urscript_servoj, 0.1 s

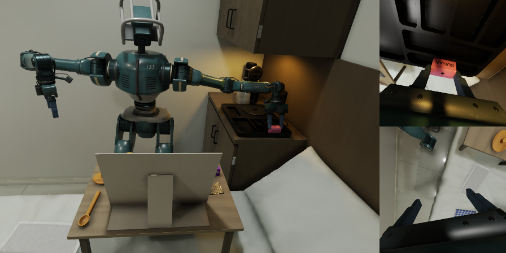R joints 114 75 -98 120 -77 100 -82, 361 -328 1057, 0 0 -100, 79 61 0, 110. L joints 120 124 -97 78 -96 87 141, 173 738 964, 38 5 -92, -13 99 0, 54. Torso joints 397. Base. Camera 1296 263 1494, -89 1 -45, -2 100 7
servoj([1.9875, 1.3158, -1.7151, 2.0959, -1.3488, 1.7421, -1.4355]) # right
rq_move(0) # right
servoj([2.0882, 2.1710, -1.6867, 1.3530, -1.6728, 1.5109, 2.4530]) # left
rq_move(129) # left
set_torso([0.397])
set_base([0.000, 0.000, 0.0000])

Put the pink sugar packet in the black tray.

servoj([2.0888, 2.1734, -1.6955, 1.3526, -1.6715, 1.5019, 2.4507]) # left
rq_move(130) # left
